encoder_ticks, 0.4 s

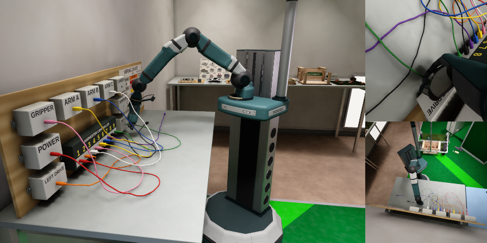R joints 36 45 91 27 -84, 519 -374 50, -22 -58 -78, 67 49 -55, 0, tips 17 37 106, 19 53 109, 7 45 64. Torso joints 635. Base. Camera 1203 758 491, -65 -69 -31, -73 69 -1
2458,2565,3079,2356,1094,0,17,37,106,19,53,109,7,45,64,635,0,0,2048

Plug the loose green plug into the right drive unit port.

2464,2574,3078,2349,1094,0,18,41,105,19,49,106,7,45,63,635,0,0,2048
